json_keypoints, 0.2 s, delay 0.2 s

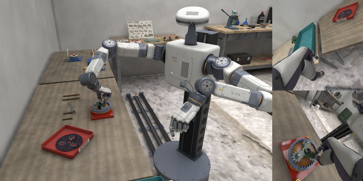R 510 -278 85, 0 0 -100, -100 -8 0, 0, tips 15 41 123, 17 53 124, 6 45 63, -10 42 56, -22 42 51. L 494 276 163, 0 0 -100, -99 17 0, 32, tips 15 -14 124, 15 -79 126, 6 -43 74, -9 -40 66, -21 -39 60. Base. Camera 1109 682 705, -60 -67 -44, -74 67 -1
{"right": {"points": [509.6, -277.3, 205.1, 519.9, -276.8, 85.1, 500.0, -278.4, 85.1], "thumb": [15.1, 41.3, 123.0], "index": [17.3, 52.7, 123.8], "middle": [6.4, 45.0, 62.7], "ring": [-9.7, 42.0, 55.9], "little": [-21.8, 42.1, 50.7]}, "left": {"points": [493.9, 276.6, 282.9, 468.3, 280.8, 162.9, 519.5, 271.9, 162.9], "thumb": [14.6, -14.3, 124.4], "index": [15.0, -79.2, 125.6], "middle": [6.0, -43.2, 74.0], "ring": [-9.5, -40.2, 65.8], "little": [-21.1, -38.9, 59.8]}, "base": [0.0, 0.0, 0.000]}

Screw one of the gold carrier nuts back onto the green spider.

{"right": {"points": [510.2, -276.5, 199.0, 516.6, -284.9, 79.1, 503.7, -269.6, 79.0], "thumb": [16.2, 47.7, 120.9], "index": [17.7, 47.6, 122.0], "middle": [6.3, 44.7, 63.2], "ring": [-9.8, 42.2, 55.9], "little": [-21.1, 41.4, 51.3]}, "left": {"points": [494.8, 276.4, 282.7, 469.0, 280.6, 162.7, 520.3, 271.7, 162.6], "thumb": [14.8, -13.8, 124.9], "index": [15.0, -79.4, 125.7], "middle": [6.0, -43.3, 74.0], "ring": [-9.5, -40.4, 65.7], "little": [-20.9, -38.9, 59.9]}, "base": [-0.1, 0.0, 0.000]}
